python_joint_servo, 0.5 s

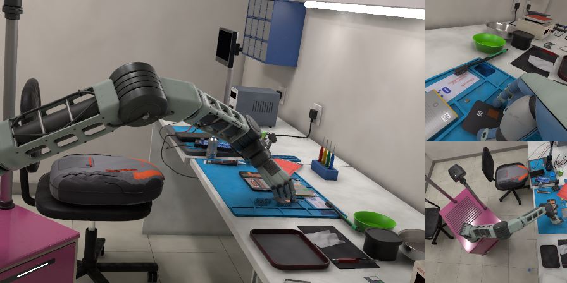R joints -33 57 48 73 88 -65 -40, 801 614 18, 21 45 -87, 90 -44 -1, 23, tips 13 15 105, 13 64 105, 6 36 62, -8 34 55, -18 33 50. Camera 1318 -752 521, -48 84 -25, 85 52 13
arm.servo_j([-0.576, 0.990, 0.835, 1.269, 1.538, -1.127, -0.697])
arm.gripper.move(0.023)
arm.move_thumb(0.013, 0.015, 0.105)
arm.move_index(0.013, 0.064, 0.105)
arm.move_middle(0.006, 0.036, 0.062)
arm.move_ring(-0.008, 0.034, 0.055)
arm.move_little(-0.018, 0.033, 0.050)

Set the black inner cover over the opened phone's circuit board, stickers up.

arm.servo_j([-0.577, 0.994, 0.832, 1.270, 1.535, -1.125, -0.692])
arm.move_thumb(0.012, 0.015, 0.104)
arm.move_ring(-0.008, 0.034, 0.056)
arm.move_little(-0.017, 0.033, 0.050)
